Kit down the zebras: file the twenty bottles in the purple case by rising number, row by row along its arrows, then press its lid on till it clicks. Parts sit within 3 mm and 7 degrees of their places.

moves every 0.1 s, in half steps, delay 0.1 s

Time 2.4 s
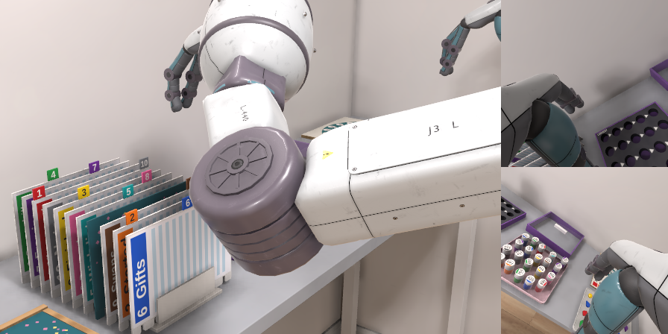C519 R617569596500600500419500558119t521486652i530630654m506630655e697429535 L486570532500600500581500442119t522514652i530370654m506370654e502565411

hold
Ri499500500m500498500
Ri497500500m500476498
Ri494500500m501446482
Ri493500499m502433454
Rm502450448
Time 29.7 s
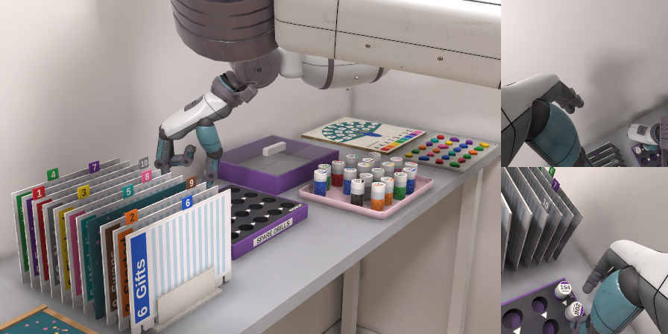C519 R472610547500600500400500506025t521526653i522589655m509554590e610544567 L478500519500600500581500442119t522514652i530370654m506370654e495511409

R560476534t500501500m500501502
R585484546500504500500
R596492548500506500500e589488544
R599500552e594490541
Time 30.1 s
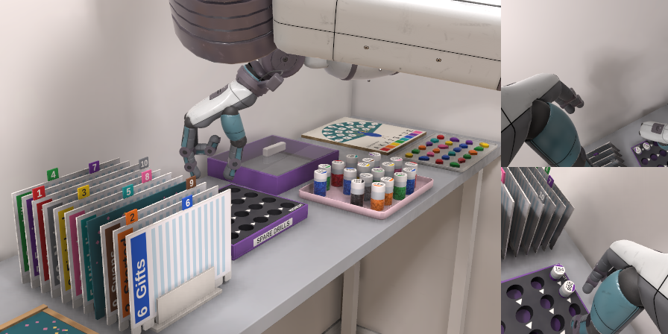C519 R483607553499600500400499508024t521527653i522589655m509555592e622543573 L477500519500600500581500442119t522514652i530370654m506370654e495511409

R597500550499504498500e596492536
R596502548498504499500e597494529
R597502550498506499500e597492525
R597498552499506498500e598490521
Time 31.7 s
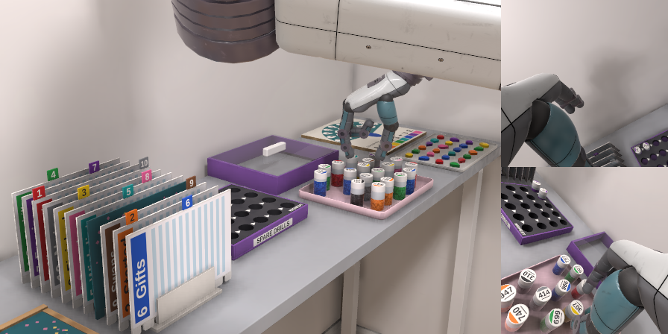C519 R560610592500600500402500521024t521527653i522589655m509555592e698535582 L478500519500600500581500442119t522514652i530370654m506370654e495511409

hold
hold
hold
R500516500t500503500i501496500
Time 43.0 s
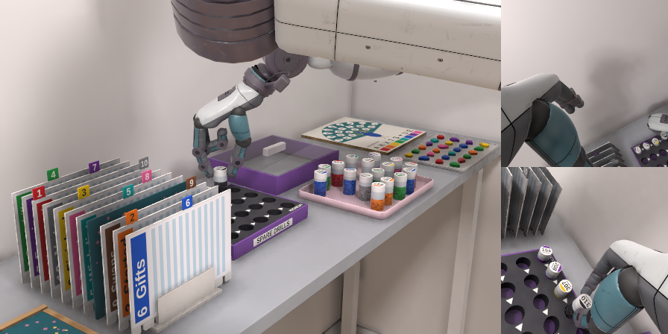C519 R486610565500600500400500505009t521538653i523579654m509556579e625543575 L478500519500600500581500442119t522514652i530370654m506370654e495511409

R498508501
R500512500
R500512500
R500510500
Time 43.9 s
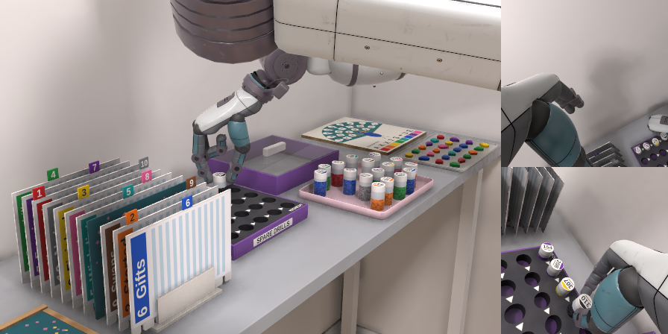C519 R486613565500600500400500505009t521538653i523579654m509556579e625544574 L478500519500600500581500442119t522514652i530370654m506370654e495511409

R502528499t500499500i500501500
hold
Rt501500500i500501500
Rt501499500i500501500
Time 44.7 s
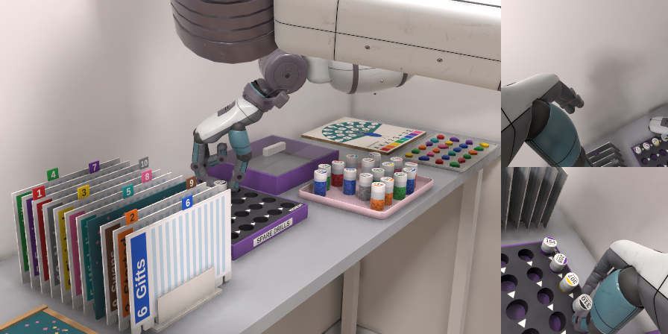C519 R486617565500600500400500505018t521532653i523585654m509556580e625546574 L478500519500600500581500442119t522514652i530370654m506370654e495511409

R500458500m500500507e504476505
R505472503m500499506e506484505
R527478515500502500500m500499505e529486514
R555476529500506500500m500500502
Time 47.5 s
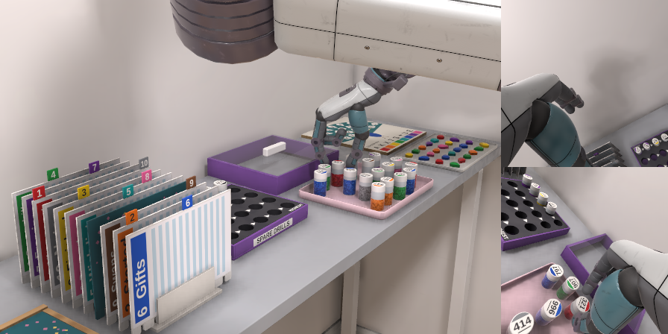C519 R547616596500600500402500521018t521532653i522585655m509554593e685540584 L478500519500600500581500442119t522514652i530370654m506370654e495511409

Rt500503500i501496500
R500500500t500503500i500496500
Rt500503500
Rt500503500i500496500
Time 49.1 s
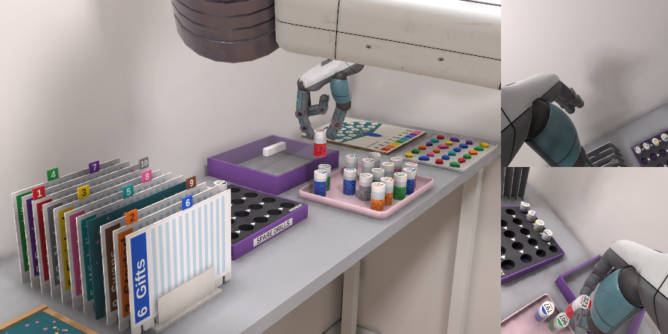C519 R534599591500600500402500519008t521537653i524578654m509554582e676535585 L478500519500600500581500442119t522514652i530370654m506370654e495511409

R409498461500498500500e408508494
R409498461501496502500m500501498e407508490
R409500461501496502500e411506487
R409502461502496501500e409504483
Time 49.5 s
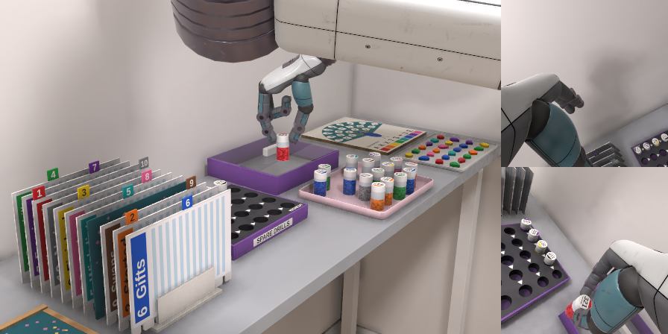C519 R515599583500600499401500517009t521537653i524578654m509555579e657536584 L478500519500600500581500442119t522514652i530370654m506370654e495511409

R409502461502496499500e410504479
R416514463e418510477
R430530467501498502500e430518477
R459550481e457526484
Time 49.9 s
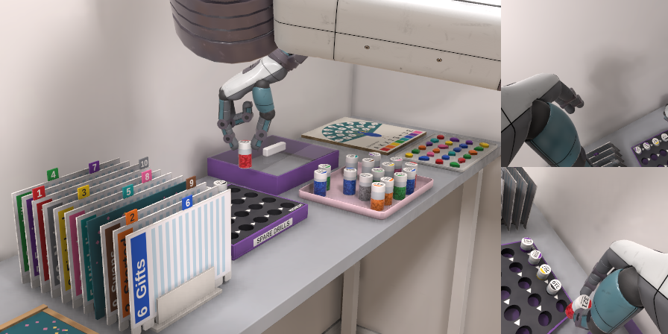C519 R496601574501600500401501515009t521537653i524578654m509555579e637537580 L477500519500600500581500442119t522514652i530370654m506370654e495511409

R486558496e485526492
R501544502
hold
hold
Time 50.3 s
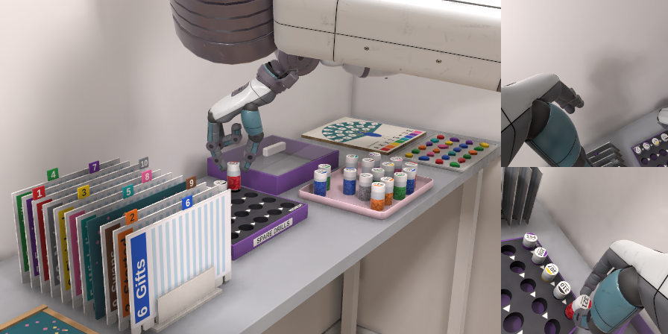C519 R492610573500600500401500514009t521537653i524578654m509555579e632542578 L478500519500600500581500442119t522514652i530370654m506370654e495511409

hold
R500504500
R500508500
R500512500
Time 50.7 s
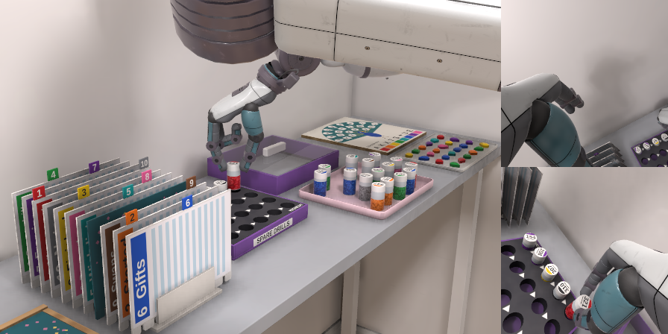C519 R492610573500600500401500514009t521537653i524578654m509555579e632542578 L478500519500600500581500442119t522514652i530370654m506370654e495511409

R500514500
Rt503516496m500501500
hold
hold
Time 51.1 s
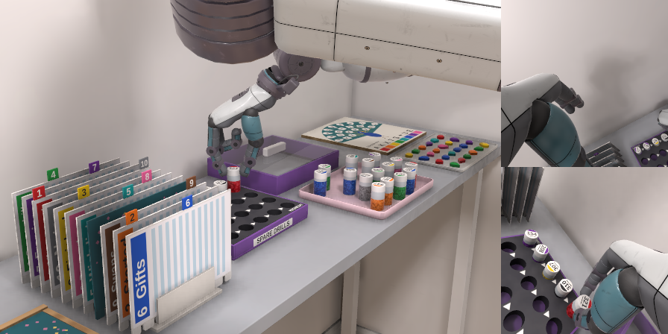C519 R492613573500600500401500514009t522537653i524578654m509555579e632543577 L478500519500600500581500442119t522514652i530370654m506370654e495511409

R500518500t501508498i500492498
R500534500t499500500i500499500m500499500
R500530500t499499500i500501500
hold
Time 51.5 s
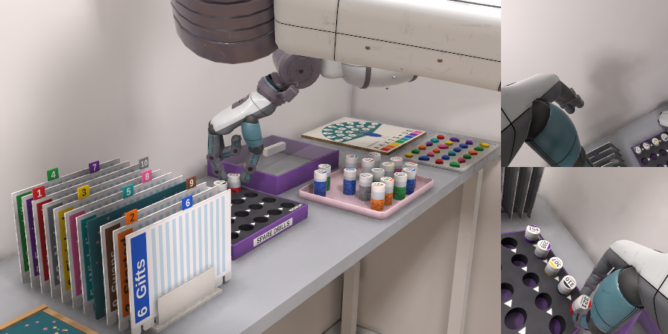C519 R493617573500600500401500515011t522536653i524579655m509555579e631545577 L478500519500600500581500442119t522514652i530370654m506370654e495511409

Rt500500499i500501500
Rt500499500i500501500
R500496500t501495500i500505500m500500501
R500490500t500492500i499509500m500499507
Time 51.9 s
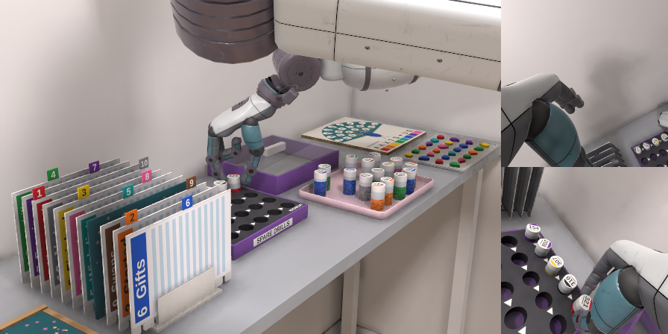C519 R492617573500600500401500514013t521535653i524581655m509555579e631545577 L478500519500600500581500442119t522514652i530370654m506370654e495511409

R500468500t500493500i499507500m500500507
R506448500i499504500m500500507
R537448504500496500500i499501500m500500507e539470518
R572466503499492498500m499500506e570474525
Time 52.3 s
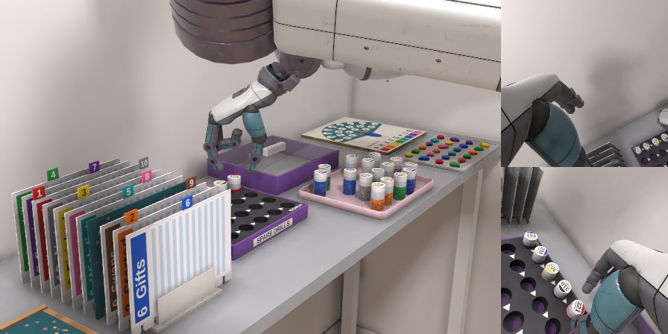C519 R493611573500600500401500514023t521528653i523588655m509555586e632543578 L477500519500600500581500442119t522514652i530370654m506370654e495511409

R598482506500490500500m499500505e594484528
R611494507498490501500e610492525
R615502507498488499500e613494520
R614502505498488499500e611492515
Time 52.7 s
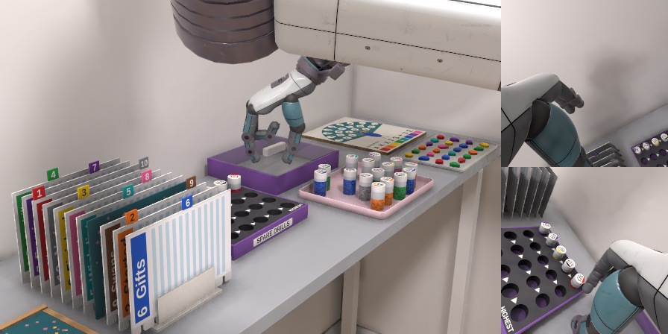C519 R514606574499600501400499507024t521527653i522589655m508554592e651539583 L478500519500600500581500442119t522514652i530370654m506370654e495511409

R614502503499488498500
R614502505499490498500
R612502506498490499500
R612504506498488499500
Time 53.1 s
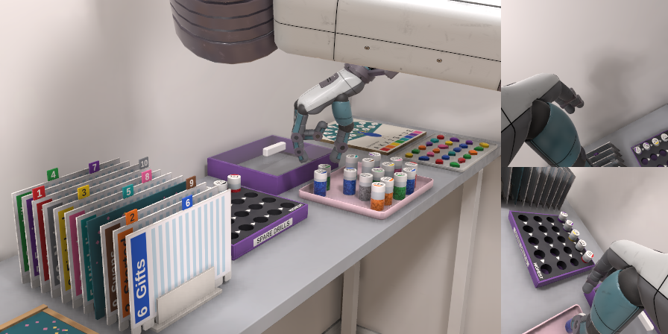C519 R534606575499600501400499500024t521527653i522589655m508554592e674538585 L478500519500600500581500442119t522514652i530370654m506370654e495511409

R604514506498488499500
R591526504498490499500e580490489
R555522502
R519508501
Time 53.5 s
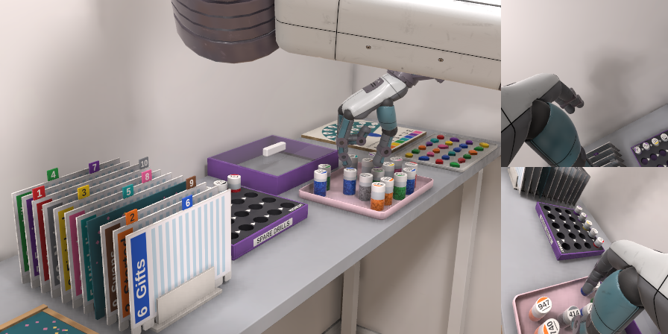C519 R558610576499600500400499492024t521527653i522589655m508554592e695536583 L478500519500600500581500442119t522514652i530370654m506370654e495511409

hold
hold
hold
hold
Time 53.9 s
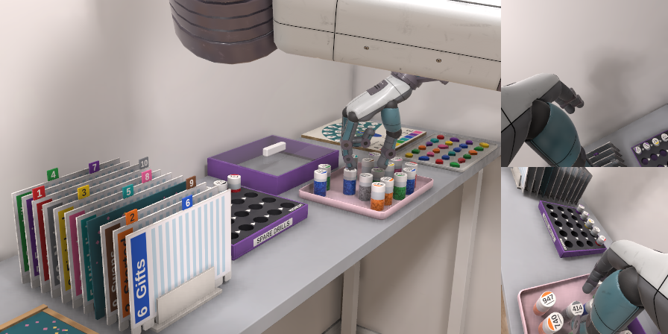C519 R558610576499600500400499492024t521527653i522589655m508554592e697536583 L477500519500600500581500442119t522514652i530370654m506370654e495511409

R501516502t500503500i500497500
R501532502t500504500i500495500
R500538500
R500530500t500503500i500495500
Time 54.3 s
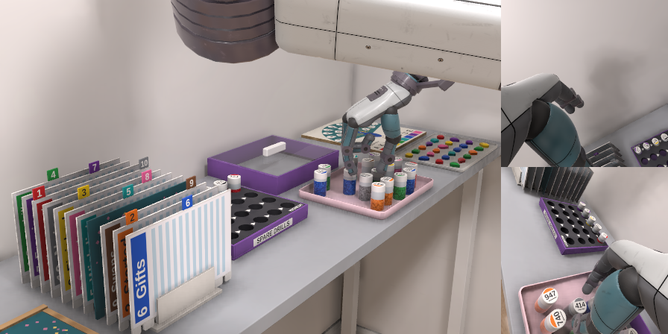C519 R559614576500600500400499492020t521530653i522586655m508554592e696537583 L478500519500600500581500442119t522514652i530370654m506370654e495511409

R500518500t500503500i501495500
R500506500i501495500
Rt500503500i501495500
Rt500503500i500495500
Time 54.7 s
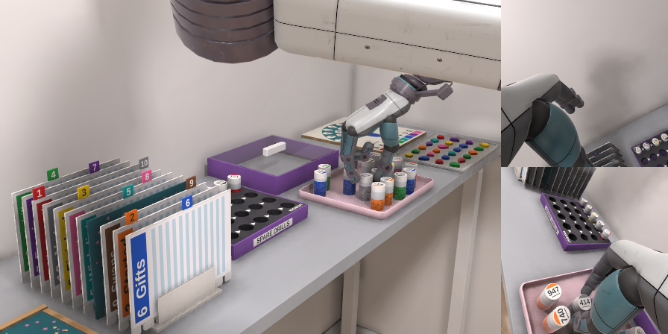C519 R559617576499600500400499492015t521533653i523581655m508554593e695538583 L478500519500600500581500442119t522514652i530370654m506370654e495511409

Rt500503500i500495500
Rt500501500i500497499
Rt500508498i501492497m500500498
Rt501515496i502486495m501499496
R500496500t502517495i503485495
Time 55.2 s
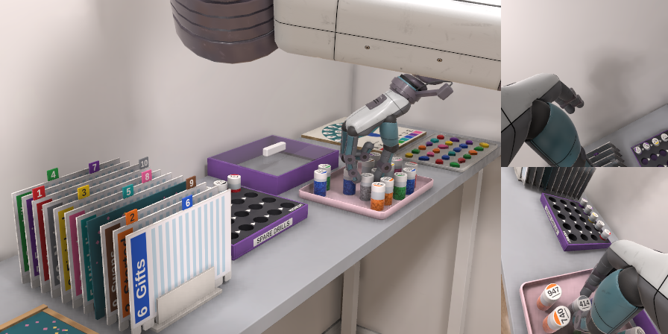C519 R559617576499600500400499492011t521534653i524577655m508554592e696538583 L478500519500600500581500442119t522514652i530370654m506370654e495511409

R500476500t502517495i503484495m500500496
R500454500t502516496m500500496
R500432500m500500496
R495424497m500500496e499474502
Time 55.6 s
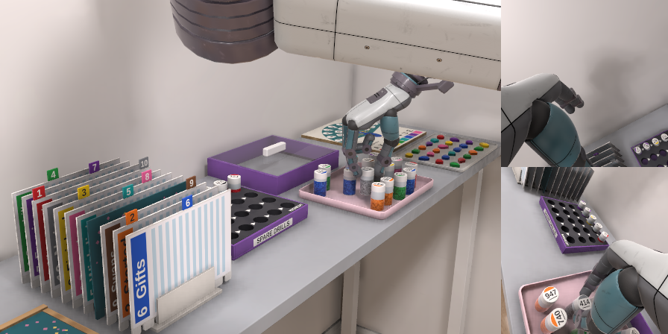C519 R559614577499600500400499492009t521536652i524577654m509554588e696537583 L478500519500600500581500442119t522514652i530370654m506370654e495511409

R470438484
R440458468m500500496
R416482456
R407494453m500500497
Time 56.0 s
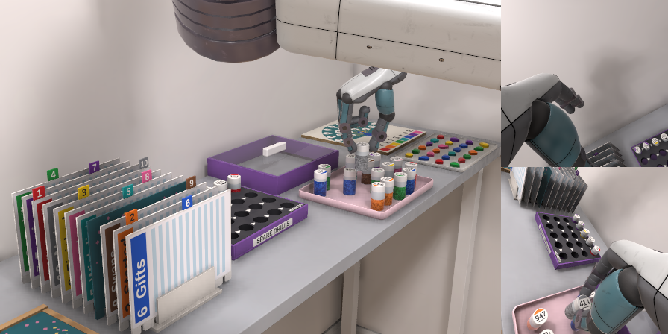C519 R553600573499600500400499492009t521536653i524576654m509554583e692534584 L478500519500600500581500442119t522514652i530370654m506370654e495511409

R407500453m500501498e404508506
R408498452502500499500e402502502
R410498450e401504498
R409502448m500501499e402508494
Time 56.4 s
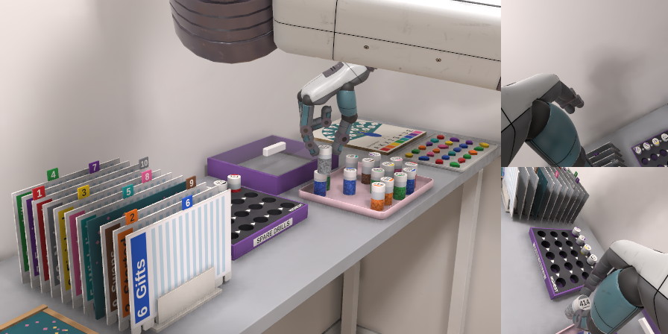C519 R533599564500600500400500492010t521536653i524576654m509555580e671535585 L477500519500600500581500442119t522514652i530370654m506370654e495511409

R408500450e405508489
R407498453e406508484
R408500452e404506481
R408502450e405506476
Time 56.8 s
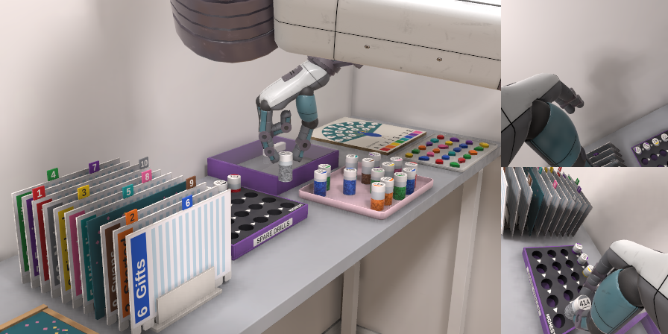C519 R514599553501600500400501492010t521536653i524576654m509556579e650537583 L478500519500600500581500442119t522514652i530370654m506370654e495511409

R408498450e406504472
R408498450e407504467
R408500452e410502464
R408502452e411504460
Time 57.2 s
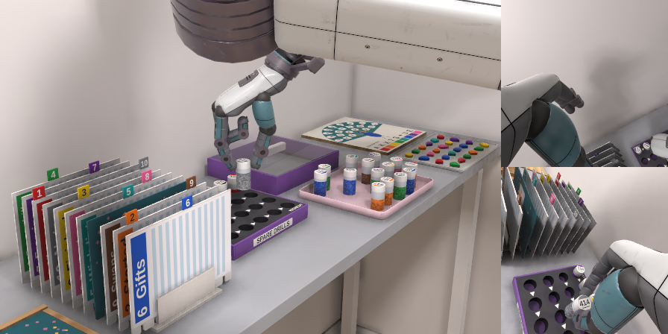C519 R494599543501600500400501492010t521536653i524576654m509556579e630538577 L478500519500600500581500442119t522514652i530370654m506370654e495511409

R415514454e418510458
R428530461e432518460
R456550478e460526472
R486562494t503516496e488532487
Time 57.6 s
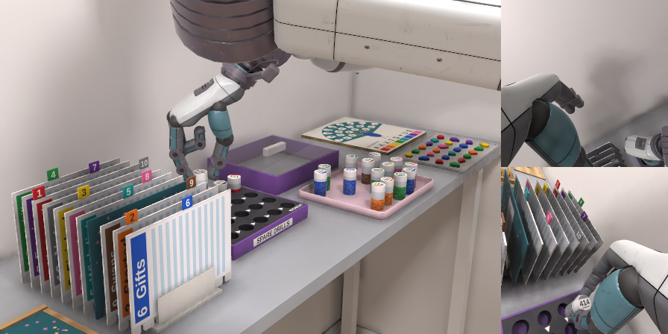C519 R476602533501600500400501492010t521536653i524576654m509556579e612539569 L478500519500600500581500442119t522514652i530370654m506370654e495511409

R501544504e503522497
hold
hold
hold
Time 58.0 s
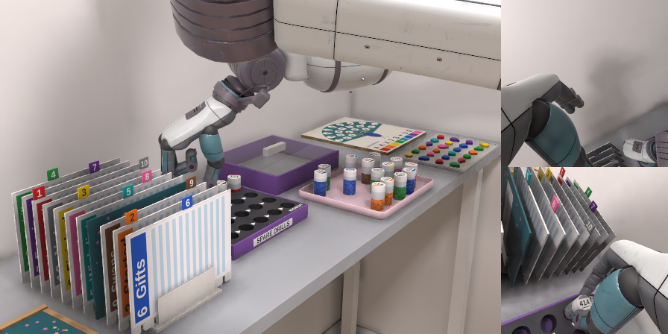C519 R474610533500600500400500492010t522536653i524576654m509556579e610544567 L478500520500600500581500442119t522514652i530370654m506370654e495511409

hold
hold
R501504502
R501508502
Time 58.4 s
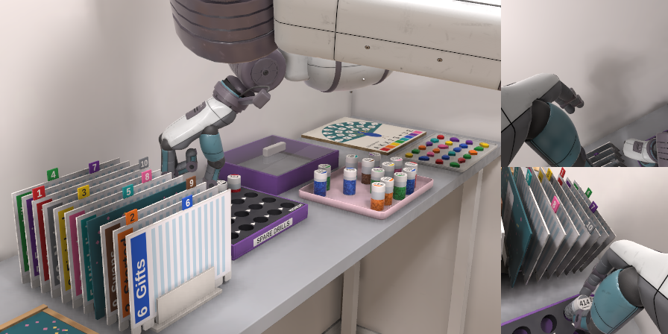C519 R474610532500600500400500492010t522536653i524576654m509556579e610544567 L478500519500600500581500442119t522514652i530370654m506370654e495511409

R500512500
R498512499
R498510501
R500504500
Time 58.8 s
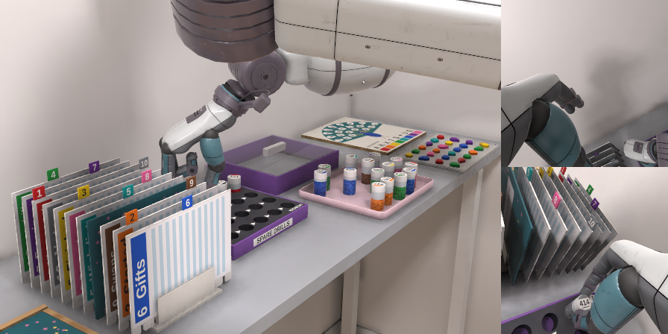C519 R474612533500600500400500492010t522536653i524576654m509556579e610545566 L478500519500600500581500442119t522514652i530370654m506370654e495511409

hold
hold
R500518500t502512497i501488497
R500534500t501504499i500496499
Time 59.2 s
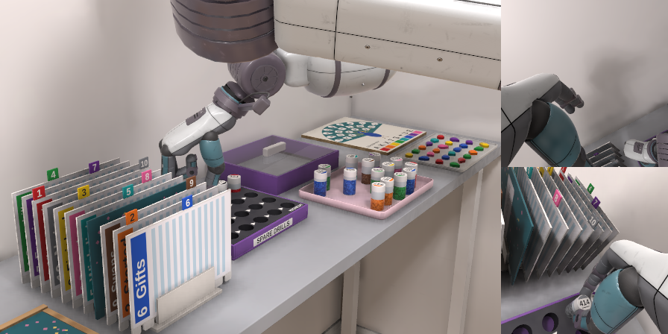C519 R474613533500600500400500492010t522536653i524576654m509556579e610545566 L478500519500600500581500442119t522514652i530370654m506370654e495511409

R500530500t500499500i501500500
Ri501500500
Rt500499500i500501500
hold
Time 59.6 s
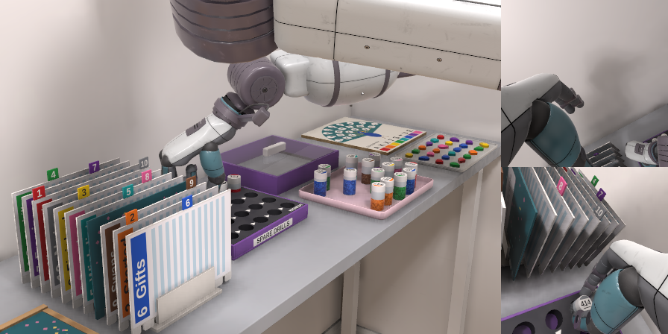C519 R474618533500600500400500492012t522534653i524577655m509556579e610548566 L478500519500600500581500442119t522514652i530370654m506370654e495511409

R500496500t500497500i499503500
R500490500t500493500i499509499m500499504
R500468500t499492500i498510499m500500507e502480506
R506448505t500496500i499507500m500500507e505468511
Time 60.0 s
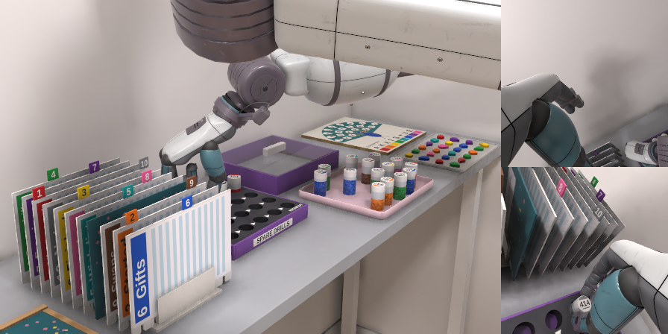C519 R474617533500600500400500492017t522531653i524581655m509555579e610547566 L478500519500600500581500442119t522514652i530370654m506370654e495511409

R528446523m500500508e530472524
R556464542498498501500i500501501m500500507e559482537
R579484560m500499506e580490545
R585494568500496500500m500500502e588494543
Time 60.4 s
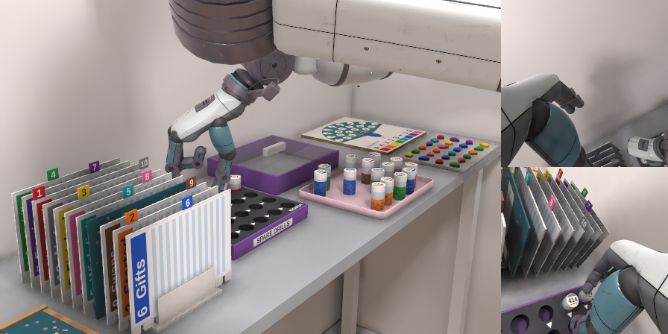C519 R480607537500600500400500491025t522527653i523589655m509555589e616542571 L477500519500600500581500442119t522514652i530370654m506370654e495511409

R589502567499496498500m500500502e593500539
R587500566e594496534
R587502566499498498500e593494531
R587500568499496498500e589494525
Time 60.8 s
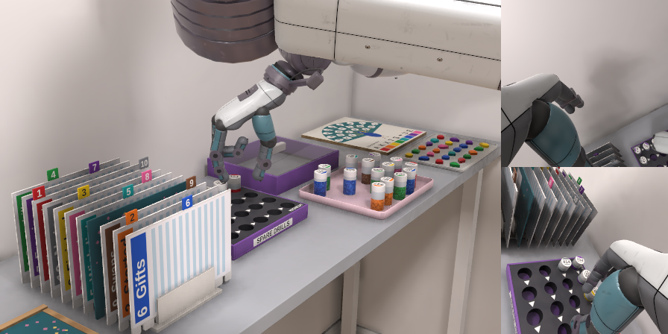C519 R496606549500600500401500489025t522527653i523589655m509555592e635541579 L478500520500600500581500442119t522514652i530370654m506370654e495511409

R589500567e594494522
R587500568498496501500e589494517
R587500568e588494513
R587500568499498498500e586494510
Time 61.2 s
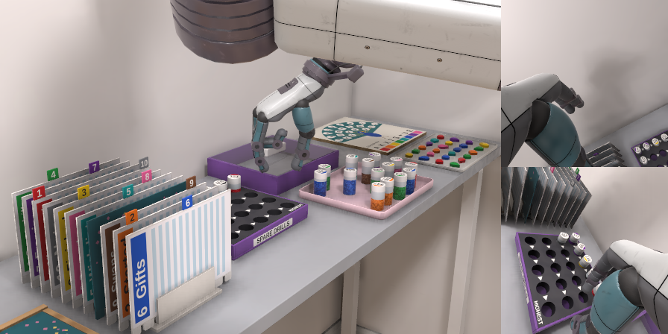C519 R517606565499600500401499487025t522527653i523589655m509555593e655540584 L478500519500600500581500442119t522514652i530370654m506370654e495511409

R587500566499496498500e585492506
R587502566e582492502
R587500568499498498500e584490500
R587500568499498498500e579492497
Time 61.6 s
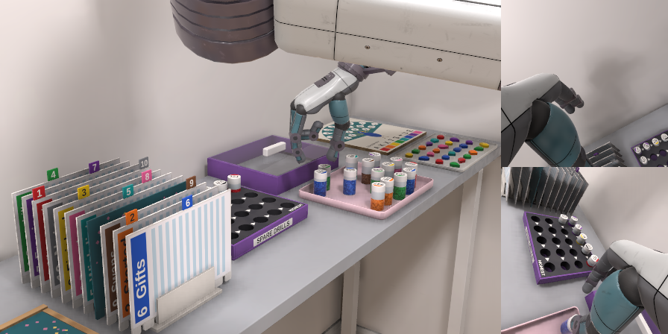C519 R535607579499600500401499484025t522527653i523589655m509555593e674538585 L478500519500600500581500442119t522514652i530370654m506370654e495511409

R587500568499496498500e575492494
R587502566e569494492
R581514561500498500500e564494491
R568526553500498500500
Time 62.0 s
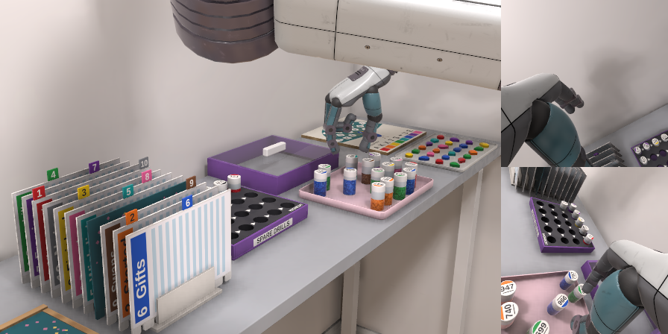C519 R554607593500600500402500483025t522527653i523589655m509555593e690537584 L478500519500600500581500442119t522514652i530370654m506370654e495511409

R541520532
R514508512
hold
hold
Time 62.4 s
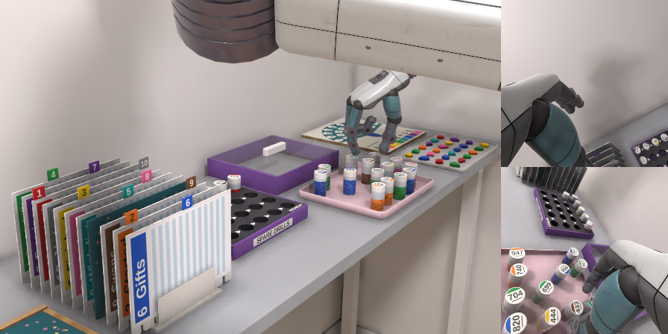C519 R564610600499600500402499482025t522527653i523589655m509555593e697537582 L478500519500600500581500442119t522514652i530370654m506370654e495511409

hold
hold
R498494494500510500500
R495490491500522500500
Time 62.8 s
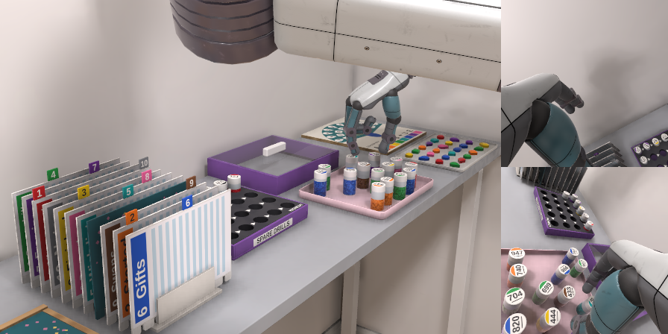C519 R564610600500600500402500482025t522527653i523589655m509555593e697537583 L478500519500600500581500442119t522514652i530370654m506370654e495511409

R494492487500528500500
R493498485500532500500
R493502485500534500500
R494500487500532500500
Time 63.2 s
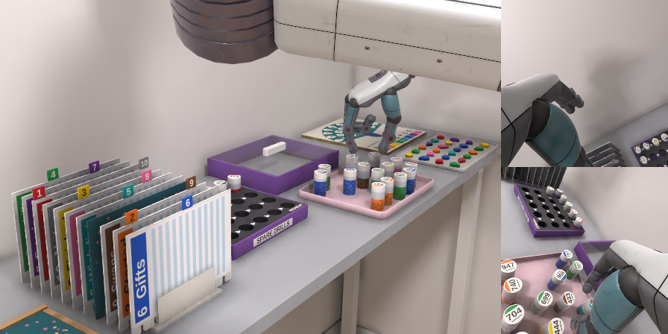C519 R562609598500600500400500500025t522527653i523589655m509555593e699536582 L478500519500600500581500442119t522514652i530370654m506370654e495511409

R493500485500532500500
R493500485500532500500
R493506485500530500500
R495508489502526501500e496498501
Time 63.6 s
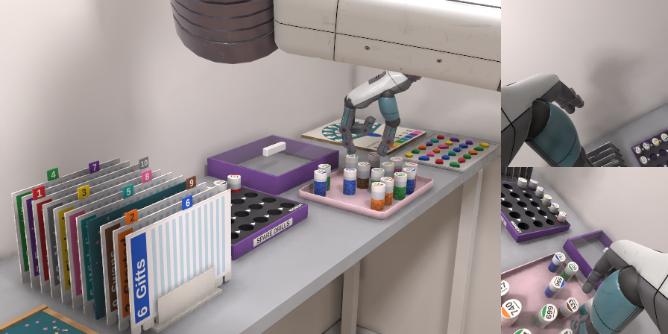C519 R561609595500600499403500524025t522527653i523589655m509555593e699536582 L478500519500600500581500442119t522514652i530370654m506370654e495511409

R496508493502516501500
R498502499500506500500
hold
R500498500500500500500
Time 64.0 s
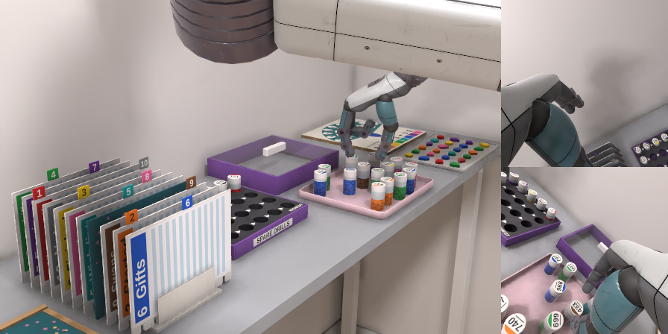C519 R560610593500600500407500536025t522527653i523589655m509555593e698536582 L478500519500600500581500442119t522514652i530370654m506370654e495511409

hold
hold
R500518500i500497500
R501534502t499504501i500494500
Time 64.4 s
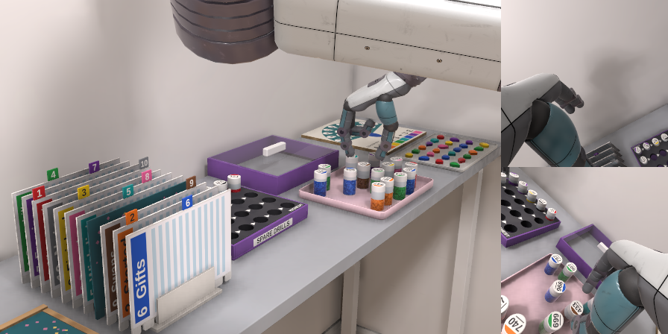C519 R560610593500600500407500536025t522527653i523589655m509555593e698536582 L478500519500600500581500442119t522514652i530370654m506370654e495511409

R500538500i500494500
R501530502t500504500i501494500
R500518500t500506500i501494500
Rt500506500i500494500
